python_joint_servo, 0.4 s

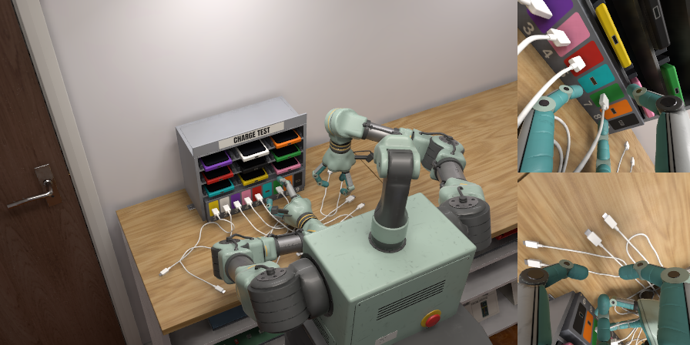R joints 69 36 -65 93 118 -127 -26, 534 -217 74, 0 1 -100, -53 84 0, 48, tips 0 -32 132, 27 16 133, -28 16 132. L joints 56 2 -100 86 8 -109 -43, 605 -66 53, 99 1 -11, 11 0 99, 71, tips 0 47 148, 37 -22 149, -35 -22 149. Torso joints 392. Base. Camera -544 495 1253, 69 -30 -66, -42 -91 -3
right.servo_j([1.198, 0.637, -1.141, 1.626, 2.059, -2.213, -0.457])
right.gripper.move(0.048)
right.move_thumb(0.000, -0.032, 0.132)
right.move_index(0.027, 0.016, 0.133)
right.move_middle(-0.028, 0.016, 0.132)
left.servo_j([0.982, 0.039, -1.754, 1.494, 0.131, -1.896, -0.750])
left.gripper.move(0.071)
left.move_thumb(0.000, 0.047, 0.148)
left.move_index(0.037, -0.022, 0.149)
left.move_middle(-0.035, -0.022, 0.149)
torso.move(0.392)
base.move(0.000, 0.000, 0.000)

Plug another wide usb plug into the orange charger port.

right.servo_j([1.146, 0.738, -1.122, 1.591, 1.994, -2.137, -0.374])
right.gripper.move(0.047)
right.move_thumb(0.000, -0.032, 0.133)
right.move_index(0.028, 0.015, 0.133)
left.servo_j([0.888, 0.095, -1.533, 1.913, 0.458, -2.193, -0.913])
left.gripper.move(0.111)
left.move_thumb(0.000, 0.064, 0.146)
left.move_index(0.055, -0.032, 0.146)
left.move_middle(-0.055, -0.032, 0.146)
